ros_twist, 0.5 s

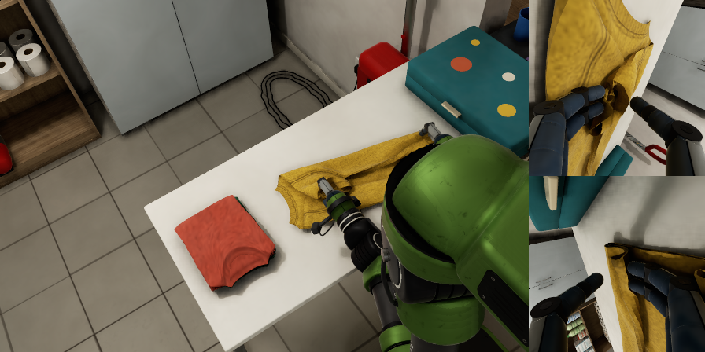R 499 -204 36, 80 -18 -58, -55 17 -82, 29, tips 0 -25 145, 12 21 146, -12 22 146. L 511 96 41, 80 -18 -57, 60 12 79, 30, tips 0 25 146, 12 -23 147, -12 -23 147. Base. Camera -92 488 1136, 55 -22 -81, -51 -85 -12

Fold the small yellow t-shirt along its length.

right_twist: {linear: {x: 0.007, y: -0.002, z: 0.012}, angular: {x: 0.00, y: 0.00, z: 0.00}}
right_gripper: {position: 0.031}
right_thumb: {thumb_x: 0.000, thumb_y: 0.003, thumb_z: 0.002}
right_index: {index_x: 0.000, index_y: 0.002, index_z: 0.001}
right_middle: {middle_x: 0.000, middle_y: -0.001, middle_z: 0.002}
left_twist: {linear: {x: 0.008, y: 0.003, z: 0.010}, angular: {x: 0.00, y: 0.00, z: 0.00}}
left_gripper: {position: 0.030}
left_thumb: {thumb_x: 0.000, thumb_y: 0.000, thumb_z: 0.000}
left_index: {index_x: 0.000, index_y: 0.000, index_z: 0.000}
left_middle: {middle_x: 0.000, middle_y: 0.002, middle_z: 0.000}
cmd_vel: {linear: {x: 0.000, y: 0.000}, angular: {z: 0.000}}
